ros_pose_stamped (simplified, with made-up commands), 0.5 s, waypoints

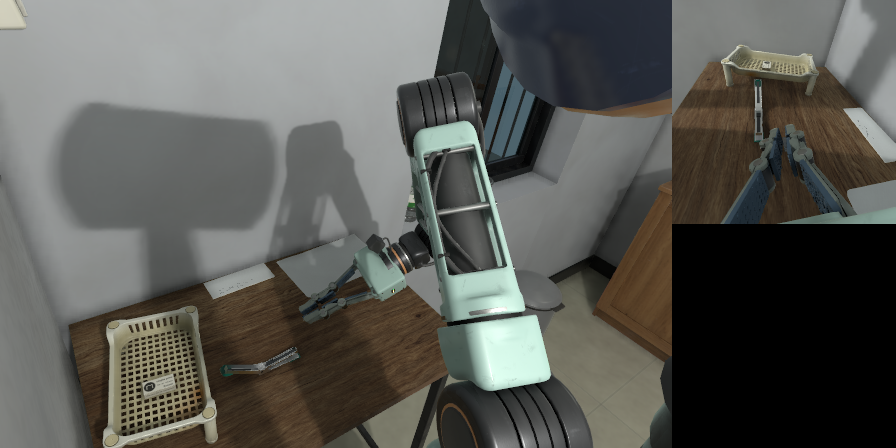R 445 -43 66, 19 86 -47, 94 -3 33, 8. Camera -59 298 678, 67 -50 -56, -55 -83 8
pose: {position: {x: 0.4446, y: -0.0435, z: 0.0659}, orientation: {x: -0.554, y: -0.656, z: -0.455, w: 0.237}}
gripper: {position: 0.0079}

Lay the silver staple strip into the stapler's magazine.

pose: {position: {x: 0.4318, y: -0.0196, z: 0.0618}, orientation: {x: -0.552, y: -0.655, z: -0.460, w: 0.234}}
gripper: {position: 0.0074}
